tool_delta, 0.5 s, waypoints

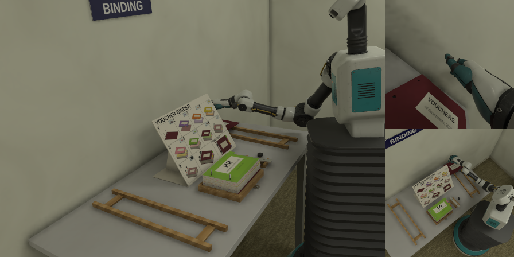R 49 610 1759, -52 83 21, -77 -56 32, 0, tips 64 96 80, 23 80 105, 5 84 111, -13 78 106, -32 69 91. Base. Camera 696, -3 36 93, 100 9 0

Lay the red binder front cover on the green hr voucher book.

R493495562499500500500t500501500i500500500m500500500r500500500l500500500 B500500500
